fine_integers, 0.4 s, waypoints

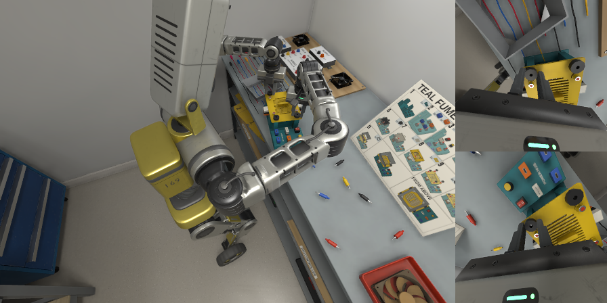R 492 24 955, 0 0 -100, -67 74 0, 24. L 475 200 955, 0 0 -100, 67 -74 0, 24. Base. Camera -1 -421 1640, 18 53 -83, 88 -47 -10
49154,2369,95468,11290,-29315,-11,2396,47492,20005,95485,29320,11256,14,2449,0,0,0

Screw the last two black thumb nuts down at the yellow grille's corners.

49112,2373,95464,6890,-30651,-5,3896,47494,19992,95496,30646,6849,18,3949,-1,3,2
